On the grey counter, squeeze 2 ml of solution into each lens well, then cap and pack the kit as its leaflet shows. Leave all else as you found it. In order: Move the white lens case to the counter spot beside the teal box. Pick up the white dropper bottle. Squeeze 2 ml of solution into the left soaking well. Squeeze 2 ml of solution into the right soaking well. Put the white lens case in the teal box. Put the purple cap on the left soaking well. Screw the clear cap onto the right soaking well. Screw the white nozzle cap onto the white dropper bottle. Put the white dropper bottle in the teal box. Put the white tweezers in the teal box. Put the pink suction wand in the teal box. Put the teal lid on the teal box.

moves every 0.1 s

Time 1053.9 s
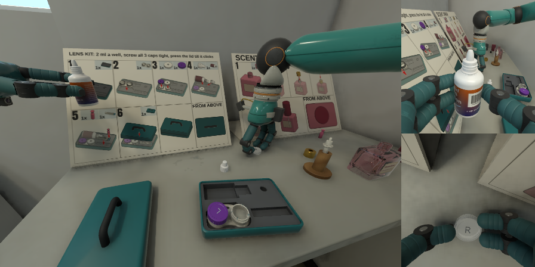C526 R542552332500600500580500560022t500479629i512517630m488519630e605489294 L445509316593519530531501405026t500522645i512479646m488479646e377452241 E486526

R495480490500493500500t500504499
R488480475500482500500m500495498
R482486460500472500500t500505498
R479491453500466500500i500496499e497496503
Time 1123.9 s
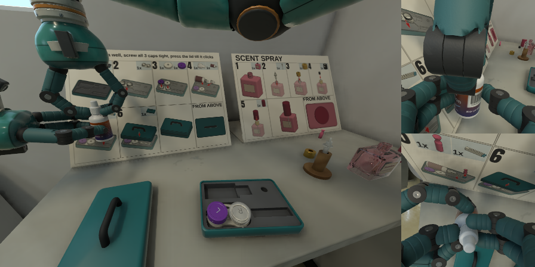C526 R450521316500600499590500543010t500483629i512506629m488514630e520481298 L447527314582519554555500417025t500522645i512480647m488479647e373465236 E486526

R500502499500515500500
R500502499500510500500
hold
hold
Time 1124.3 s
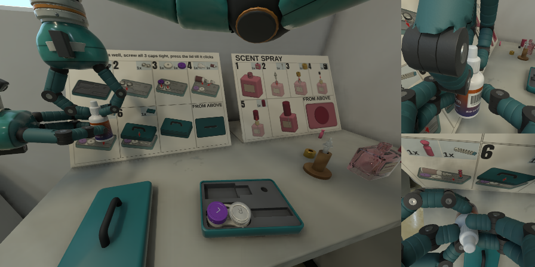C526 R450521316500600499594500533009t500484629i512506629m488515630e519481297 L447527314582519554555500417025t500522645i512480647m488479647e373465236 E486526

Rt500502500i500501501
Rt500501500i500500501m500498500
Rt500499500i500501500m500501500
Rt500498500i500502500m500502500
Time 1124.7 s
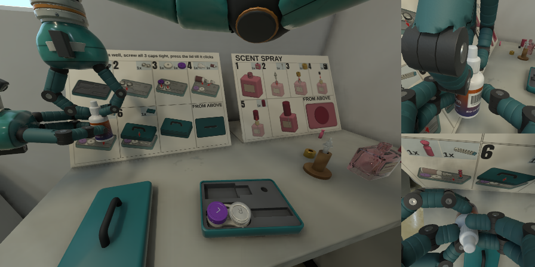C526 R450521316500600499594500533010t500483629i512505629m488515630e519481297 L447527314582519554555500417025t500522645i512480647m488479647e373465236 E486526

Rt500496500i500504500m500504500
Rt500497500
Rt500499500i500504501
Rt500502500i500504502
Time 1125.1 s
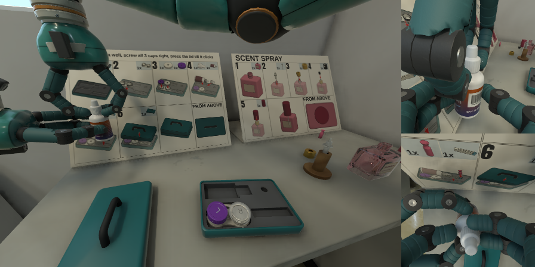C526 R450521316500600499594500533015t500480629i512507628m488518630e519481297 L447527314582519554555500417025t500522645i512480647m488479647e373465236 E486526

R500501499500499500500t500502500i500504502
R500501499500486500500i500505502
R500501499500470500500i500505503
R500501499500461500500m500499500
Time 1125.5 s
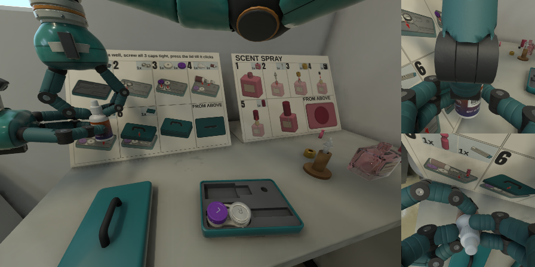C526 R450521316500600500581500558015t500482629i512509629m488519630e520481298 L447527315582519555555500417025t500522645i512480647m488479647e373465236 E486526

R501501500500459500500i500504503m500498500
R501501500500459500500
R500501500499461499500i500502502
R500502499499475499500i500501501
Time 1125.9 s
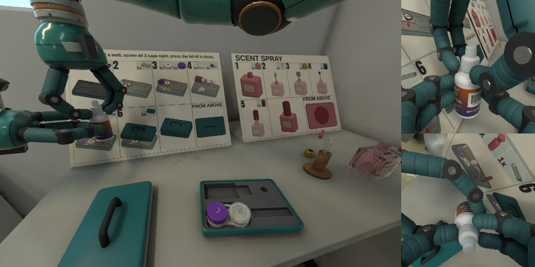C526 R450521316501600499538500593016t500482629i512512631m488517630e520479298 L447527315582519555556500417025t500522645i512480647m488479647e373465236 E486526

R500502499500490500500i500499501
hold
R500501500i500498500
R500501500i500497500m500497500
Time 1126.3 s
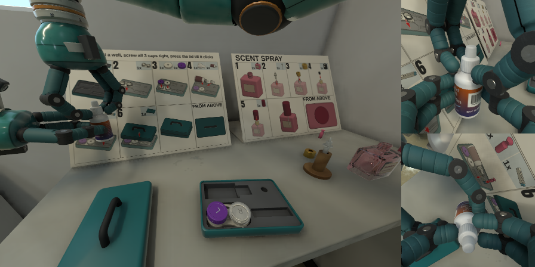C526 R450521316500600499534500594016t500481629i512512631m488517630e520479298 L447527315582519555556500417025t500522645i512480647m488479647e373465236 E486526

Ri500495500m500496501
R500502500500501500500m500495501
R500502500500506500500t500501500i500494499m500495500
R500501499500511500500i500494499m500500499
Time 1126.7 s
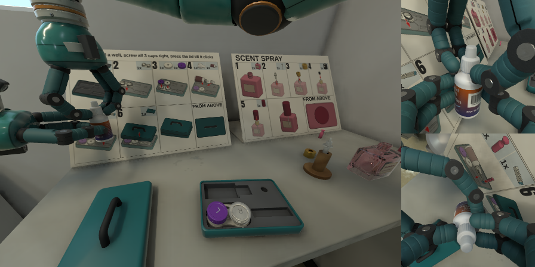C526 R450521316500600500539500592013t500481629i512509631m488513631e520479298 L447527314582519555556500417025t500522645i512480647m488479647e373465236 E486526

R500502499500514500500i500497499m500499499
R500502499500515500500t500505498m500497498
R500502499500516500500i500498499
R500502499500516500500m500496499
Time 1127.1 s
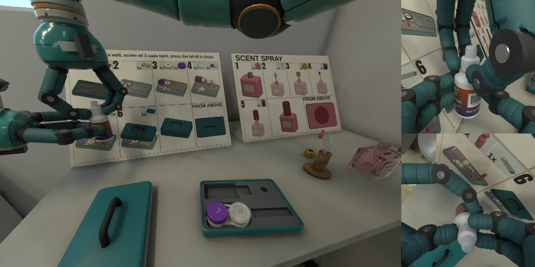C526 R450521316500600500558500581011t500482629i512508630m488513630e520480298 L447527315582519555556500417025t500521645i512480647m488479647e373465236 E486526

R500502499500515500500t500504499
R500501499500515500500
R500502499500516500500
R500502499500516500500
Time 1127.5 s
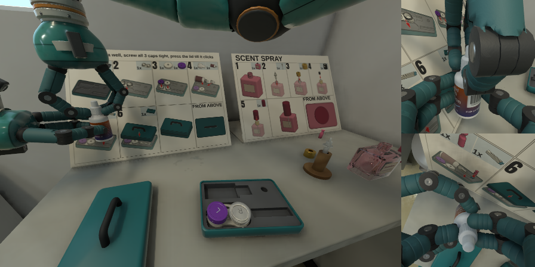C526 R450521316500600500575500566011t500482629i512507630m488513631e520481298 L447527314582519554555500417025t500521645i512480647m488479647e373465236 E486526

R500502499500516500500
R500502499500516500500
R500502499500516500500
R500501499500516500500m500494498
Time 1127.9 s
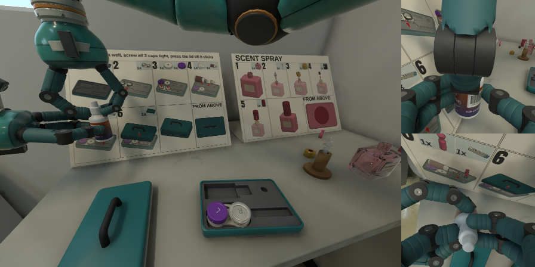C526 R450521316500600499586500550010t500483629i512506630m488513631e519482297 L447527315582519554555500417025t500521645i512480647m488479647e373465236 E486526

R500501499500516500500
R499502499500515500500
R499502499500510500500
hold
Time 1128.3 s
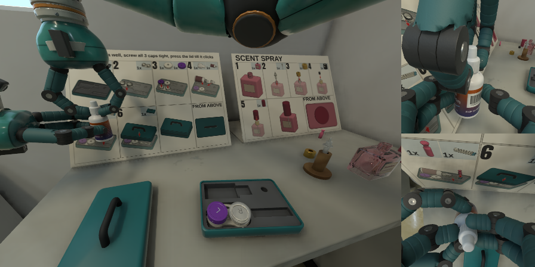C526 R450521316501600499595500533009t500483629i512506630m488513631e519483297 L447527314582519554555500417025t500521645i512480647m488479647e373465236 E486526

hold
Rt500502499i500501500m500496498
Rt500501500m500498500
Rt500499500m500501500
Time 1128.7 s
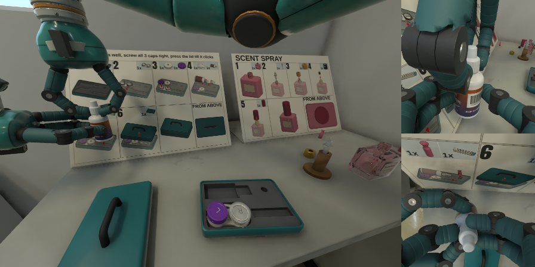C526 R450521316501600499595500532010t500483629i512506630m488514630e519483297 L447527314582519554555500417025t500521645i512480647m488479647e373465236 E486526

Rt500498500i500502500m500502500
Rt500496500i500504500m500503500
Rt500495500i500506501m500504501
Rt500497500i500513501m500505501
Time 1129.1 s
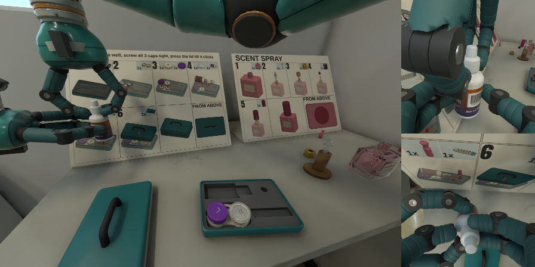C526 R450521316500600499595500532017t500479629i512508629m488517630e519483297 L447527314582519554555500417025t500521645i512480647m488479647e373465236 E486526

Rt500500501i500515501m500505500
R500501499t500501500i500515501m500503500
Ri500507501m500501500
R500500500500499500500t500501500i500500501m500499500
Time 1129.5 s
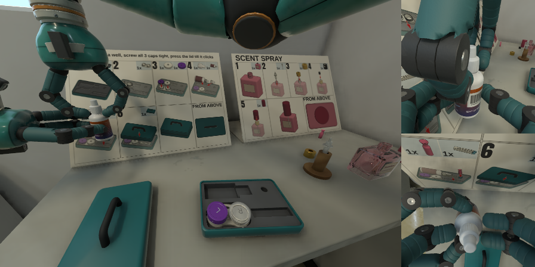C526 R450521316501600499595500532025t500479629i512523630m488520631e519483296 L447527315582519555556500417025t500521645i512479647m488479647e373465236 E486526

R500500500500488500500i500497501
R500499500500475500500e503492504
R500498500500465500500i500498500e504487506
R500498500500461500500
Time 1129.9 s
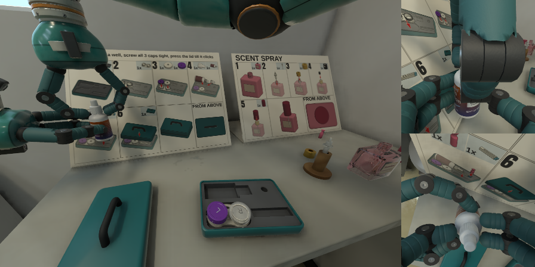C526 R450521316501600500575500566023t500480630i512520631m488519630e520480298 L447527315582519555556500417025t500521645i512479647m488479647e373465236 E486526

R500499500500460500500
R500499499500460499500
R500499500500462499500
R500499500500465500500
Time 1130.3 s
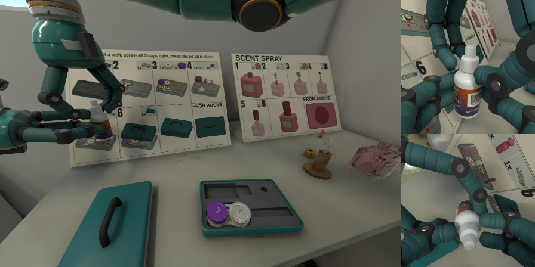C526 R450520316501600500527499596023t500480630i512519631m488519630e520478298 L447527315582519555556500417025t500521645i512479647m488479647e373465236 E486526

R501499500500473500500
R501499500500480500500
R500500500500489500500
hold
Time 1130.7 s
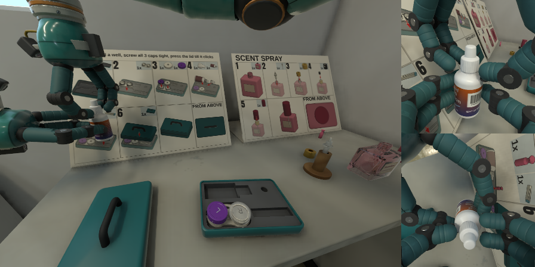C526 R450520315501600501502499600023t500480630i512519631m488519630e521478299 L447527315582519555556500417025t500521645i512479647m488479647e373465236 E486526

hold
hold
Re500496501
hold
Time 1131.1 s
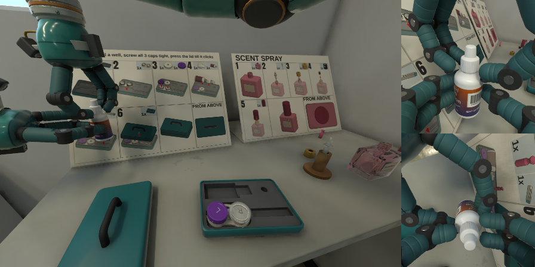C526 R450520315501600501503499600023t500480630i512519631m488519630e521477299 L447527315582519555556500417025t500521645i512479647m488479647e373465236 E486526

hold
R500500500
hold
hold
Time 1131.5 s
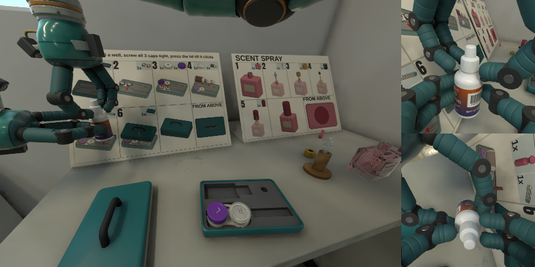C526 R450520315501600501503499600023t500480630i512519631m488519630e521477299 L447527315582519555556500417025t500521645i512479647m488479647e373465236 E486526

R500498500
R500497500
R499496501
hold
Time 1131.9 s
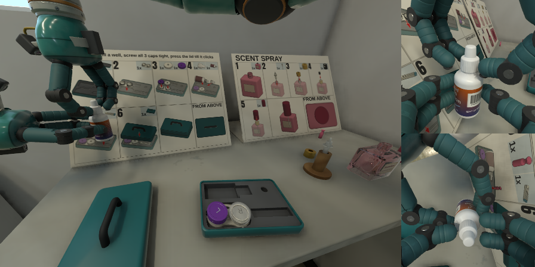C526 R450519316500600501503499600023t500480630i512519631m488519630e521476299 L447527315582519555556500417025t500521645i512479647m488479647e373465236 E486526

R500499500
hold
R500500500
hold
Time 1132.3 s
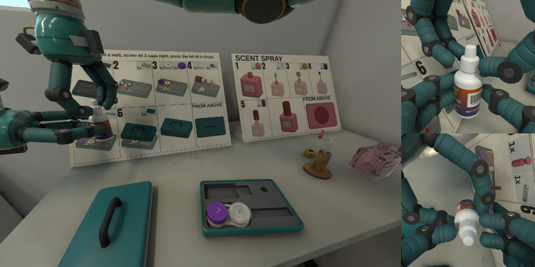C526 R450519316501600501503499600023t500480630i512519631m488519630e521476299 L447527315582519555556500417025t500521645i512479647m488479647e373465236 E486526

Rt500504500i500496500m500496500
Ri500495500m500495500
Rt500504500i500495500m500495500
Rt500503500i500495500m500495500
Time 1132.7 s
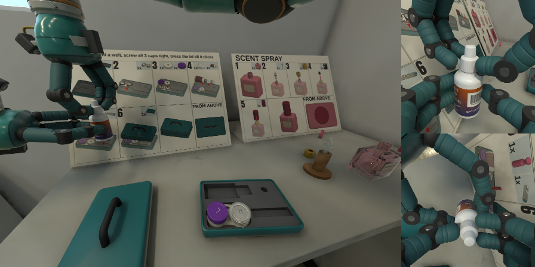C526 R450519316501600501503499600015t500483630i512515631m488515630e521476299 L447527315582519555556500417025t500521645i512479647m488479647e373465236 E486526

Rt500498500i500495500m500495500
Ri500495500m500495500
Ri500495500m500501500
Ri500495500
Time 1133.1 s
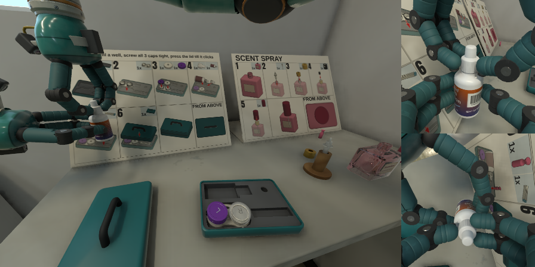C526 R450519316501600501503499600013t500481630i512510631m488512631e521476299 L447527315582519555556500417025t500521645i512479647m488479647e373465236 E486526

Ri500497500
Rt500507497i500496497m500495498
Rt500510495i500494495m500491496
Rt500508496i500496496m500493497
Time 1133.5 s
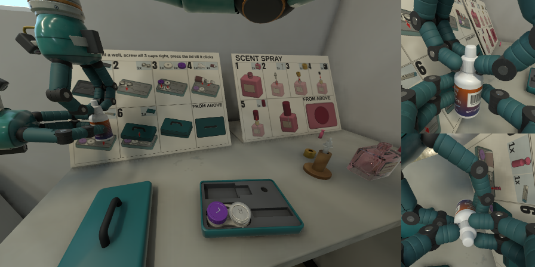C526 R450519316501600501503499600010t500484629i512509630m488512630e521476299 L447527315582519555556500417025t500521645i512479647m488479647e373465236 E486526

Rt500507496i500494496m500493497
Rt500509496i500493496m500491496
R500500499500505500500
R500499499500511500500i500492496m500490496
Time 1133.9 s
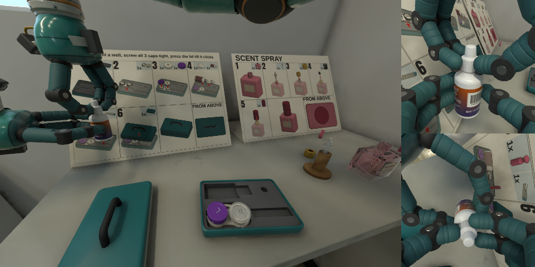C526 R450519316501600501508499600009t500484629i512509630m488513631e521476299 L447527314582519555556500417025t500521645i512479647m488479647e373465236 E486526

R500500500500513500500t500509495
R500500500500514500500t500510494i500491495m500488494
R500500500499513500500t500512494i500491495m500487493
R500500500500513500500t500513492i500490494m500485492
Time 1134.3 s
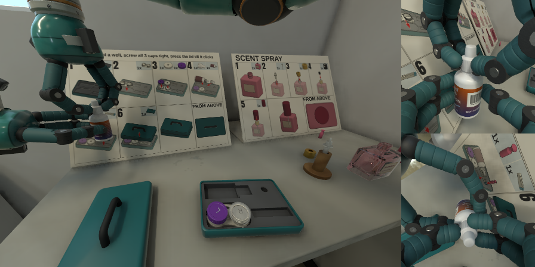C526 R450519316501600500525499597009t500484629i512507630m488513631e520476299 L447527314582519554555500417025t500521645i512479647m488479647e373465236 E486526

R500500499500514500500
R500500499500514501500t500514492m500484491 Lt500480492i500517493m500517494
R500500500500513501500i500491495
R500500500500513500500
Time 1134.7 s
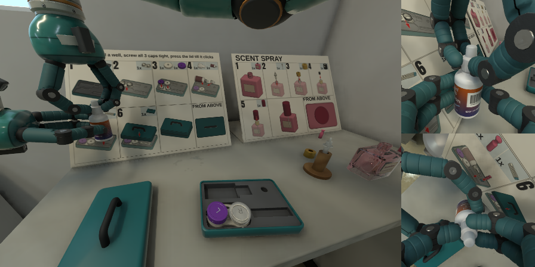C526 R450519316501600500545499589008t500485629i512506630m488513631e520477299 L447527314582519554555500417025t500521645i512480647m488479647e373465236 E486526

R500500500500510500500
R500500500500507500500
R500500500500505500500
R500500499500505500500e502498502
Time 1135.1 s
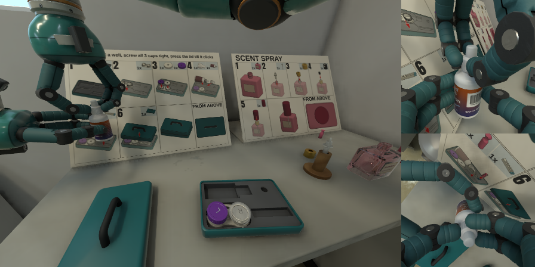C526 R450519316501600500553499585008t500485629i512505630m488513631e520478298 L447527315582519554555500417025t500521645i512480647m488479647e373465236 E486526

R500500499500505500500i500493496m500483490e503496503
R500500500500505500500e502497502
R500499500501505501500e502497501
R500500500500505501500
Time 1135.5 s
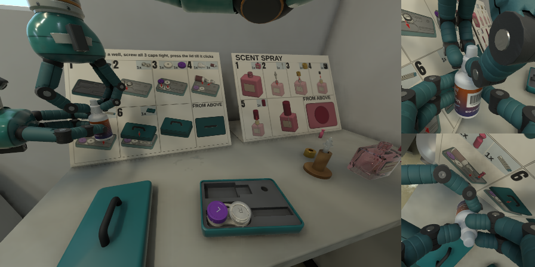C526 R450518316501600501560499580008t500485630i512505630m488513631e520476299 L447526314582519554555500417025t500521645i512480646m488479647e373464236 E486526

R501500500500505500500
R500501500500505500500
R500500500500505500500
R500500499500505500500
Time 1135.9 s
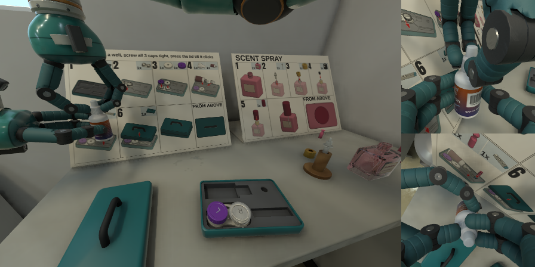C526 R450519316501600500565499576008t500485630i512505630m488513632e520476299 L447527314582519554555500417025t500521645i512480646m488479647e373465236 E486526

R500500499500505500500i500494497m500482489
R500500500500505500500
R500500500500505500500
R500500499500505500500
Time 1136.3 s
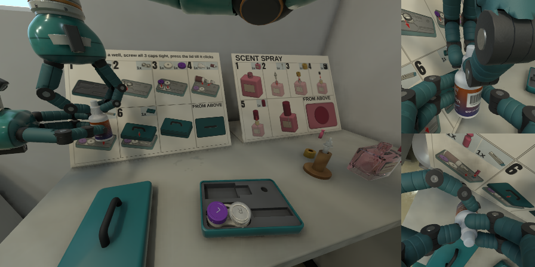C526 R450519316501600500570499572007t500485630i512505630m488513632e520476299 L447527314582519554555500417025t500521645i512480646m488479647e373465236 E486526

R500500499500505500500e502498502
R500500500500500500500 L500500500500500500500
R500500500500498500500
hold
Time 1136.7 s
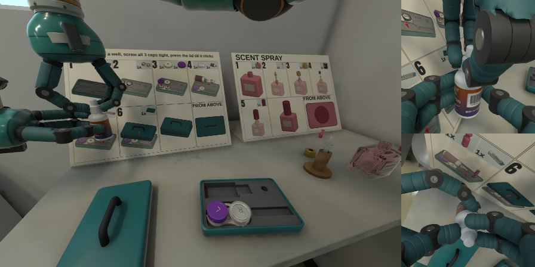C526 R450518316501600500570499571007t500485630i512505630m488513632e520475299 L447526314582519554555500416025t500521645i512480646m488479647e373464236 E486526

R500500500i500495498m500481488
hold
R500500500500500500500t500512493i500496498m500485491 Lt500481493i500515494m500516494
R500500500500496500500t500505497i500498499m500493496 Lt500483494i500514495m500515495
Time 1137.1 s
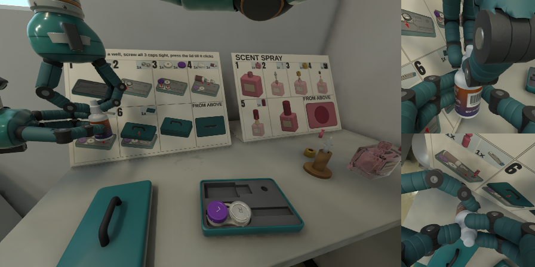C526 R450518316501600500569499572007t500485630i512505631m488513632e520475299 L447527314582519554555500416025t500521645i512480646m488479647e373464236 E486526

R500500500500491500500t500499500i500501500m500501500 Lt500485494i500513495m500513495
R500500500500492500500t500498500i500502500m500502500 Lt500486495i500512496
Rt500497500i500503500m500504500 Li500511496m500512496
Rt500496500i500504500m500504500 Lt500486495m500511496
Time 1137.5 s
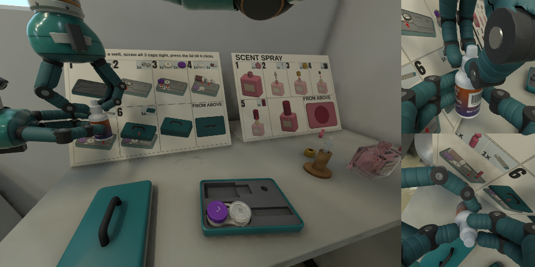C526 R450518316501600500563499578013t500482630i512507631m488516632e520475299 L447527314582519554555500417025t500522645i512480646m488480646e373464236 E486526

Rt500492499i500515499m500509499 Lt500487496m500510497
R500499500t500496500i500517499m500506499 Li500510497
R500497500i500512500m500503499
R500493500t500501500i500504500
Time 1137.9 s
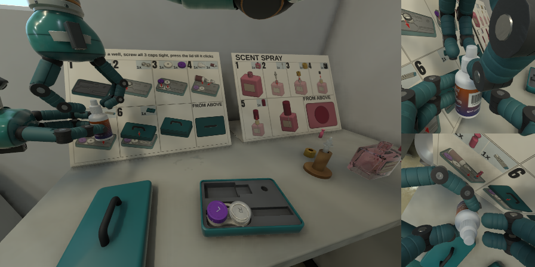C526 R450518316501600500563499578028t500477630i512521630m488522631e520475299 L447527314582519554555500417026t500522645i512480646m488479646e373464236 E486526

R500489500m500499500
R500484500e500486501
R500482500e500483501
R500484501e500485500
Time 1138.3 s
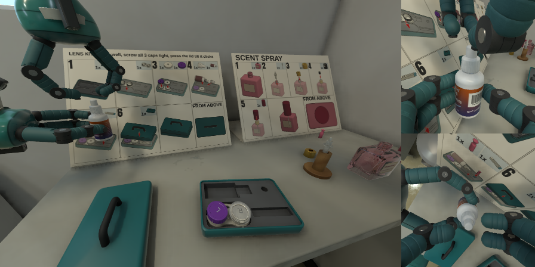C526 R450511316501600500563499578027t500478629i512521630m488521631e520470300 L447527314582519554555500417026t500522645i512480646m488479646e373464236 E486526

R501489500e500489500
R500494500e501493500
R500498500
hold
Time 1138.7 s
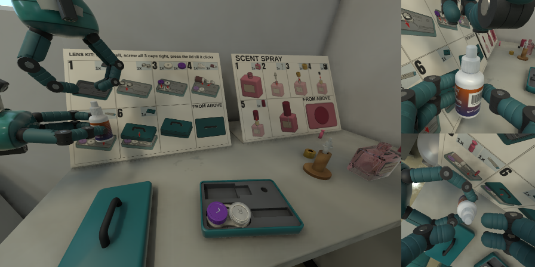C526 R450509315501600500563499578027t500478629i512521630m488521631e520467300 L447527314582519554555500417026t500522645i512480646m488479646e373465236 E486526

hold
hold
hold
hold
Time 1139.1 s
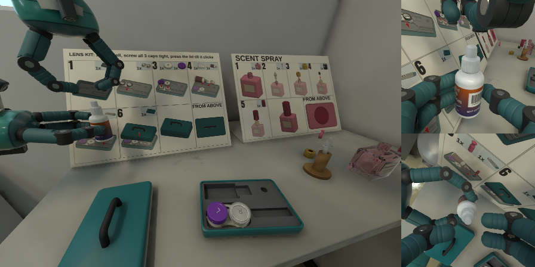C526 R450509316501600500563499578027t500478629i512521630m488521631e520467300 L447527314582519554555500417026t500522645i512480646m488479646e373465236 E486526

R512500503500504500500m500499500e514497508
R525501507500508500500t500503499i500498500m500497499e528496515
R539501510500512500500t500501500i500499500m500499500e542494519
R548502511499514500500t500503499i500497500m500497499e549498519
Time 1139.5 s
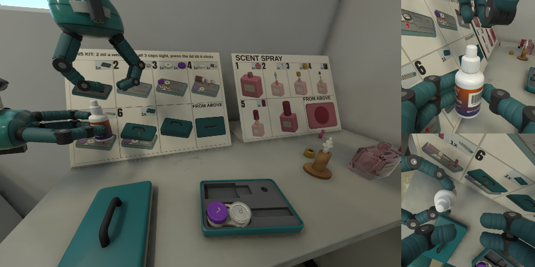C526 R462509319501600501573499569024t500479629i512520630m488520630e531465305 L447527314582519554555500417026t500522645i512480646m488479646e373465236 E486526

R553502513499516500500t500502500m500498500e553501517
R553502513499517500500m500498499e553496513
R554501513499517500500m500499501e554494508
R553501512499517500500t500501500i500498500m500498500e552498504
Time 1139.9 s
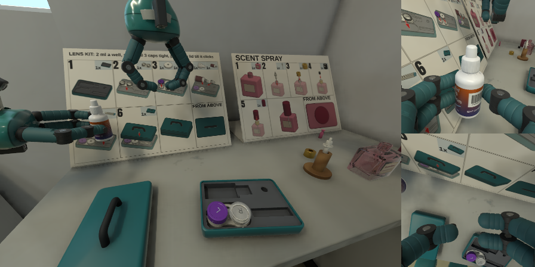C526 R485510324500600500587500549020t500481629i512518630m488518630e554464310 L447527314582519554555500417026t500522645i512480646m488479646e373464236 E486526

R554502510499517500500t500499500i500500501m500501500
R554503508499517499500t500500501m500501500
R554500507500517499500m500501500
R554501504500517500500
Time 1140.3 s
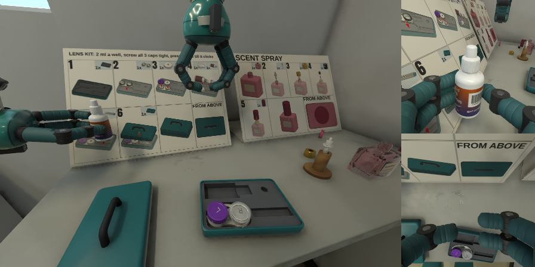C526 R508510327501600500597499525020t500481630i512518631m488518630e576465309 L447527314582519554555500417026t500522645i512480646m488479646e373464236 E486526

R555501503500517500500
R555502502499517500500
R554502501499517500500e547493480
R554502501500518499500
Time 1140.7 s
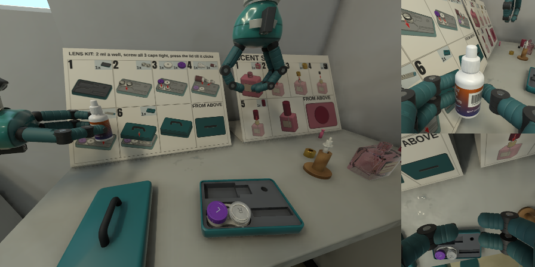C526 R532511327500600500600500500020t500481630i512518631m488518630e598464302 L447527314582519554555500417026t500522645i512480646m488479646e373464236 E486526

R555501499500518499500
R555501496500517500500
R555501494499517500500
R554502492499517500500
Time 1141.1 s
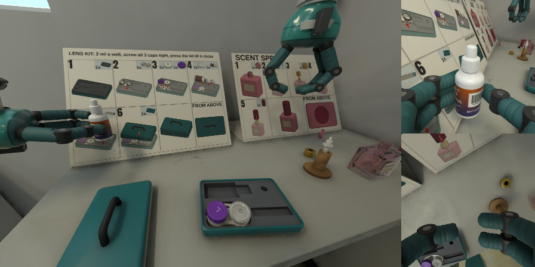C526 R555511325500600499596500474020t500481630i512518631m488518630e616460288 L447527314582519554555500417026t500522645i512480646m488479646e373464236 E486526

R554501491500518500500
R554501490500518500500
R554501489500517500500
R554502489500517500500
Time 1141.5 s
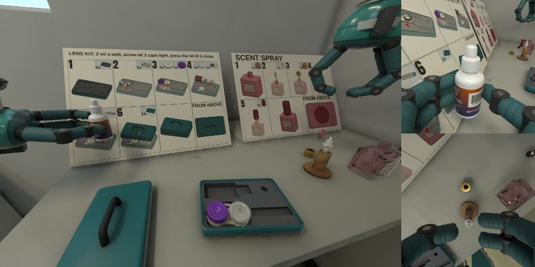C526 R578512321500600500586500450020t500481630i512518631m488518630e630451270 L447527314582519554555500417026t500522645i512480646m488479646e373464236 E486526

R554502487500517499500
R553501484500517499500
R552501482500517500500
R552501481500517500500
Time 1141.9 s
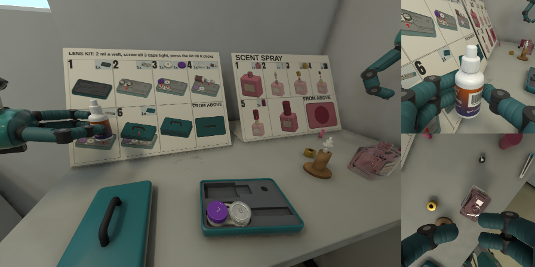C526 R601513313500600500571500430020t500481630i512518631m488518630e634438251 L447527314582519554555500417026t500522645i512480646m488479646e373464236 E486526

R551502480500517500500
R551502479500517500500
R550505479500517500500
R548511480499516499500e498490481
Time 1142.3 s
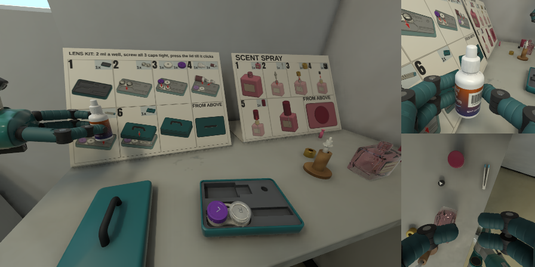C526 R622515305499600500551500414020t500481630i512518631m488518630e632428237 L447527314582519554555500417026t500522645i512480646m488479646e373464236 E486526

R539525484499512499500e501499493
R528539488500509500500
R515548492500505500500
R506548497
